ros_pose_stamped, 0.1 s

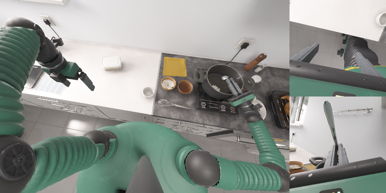R 534 -427 1152, 73 62 28, 47 -76 45, 7. L 289 348 1281, 0 0 -100, 0 -100 0, 110. Base. Camera 91 7 1741, 39 7 -92, 18 -98 0
right_pose: {position: {x: 0.5339, y: -0.4266, z: 1.1520}, orientation: {x: -0.495, y: -0.338, z: -0.796, w: 0.088}}
right_gripper: {position: 0.0069}
left_pose: {position: {x: 0.2891, y: 0.3476, z: 1.2808}, orientation: {x: -1.000, y: 0.000, z: 0.001, w: 0.000}}
left_gripper: {position: 0.1100}
base: {forward: 0.0000, left: 0.0000, turn_left: 0.000}

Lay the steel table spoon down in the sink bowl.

right_pose: {position: {x: 0.5354, y: -0.4199, z: 1.1639}, orientation: {x: -0.543, y: -0.378, z: -0.745, w: 0.078}}
right_gripper: {position: 0.0000}
left_pose: {position: {x: 0.2887, y: 0.3478, z: 1.2809}, orientation: {x: -1.000, y: 0.000, z: 0.001, w: 0.000}}
base: {forward: 0.0000, left: 0.0002, turn_left: 0.000}
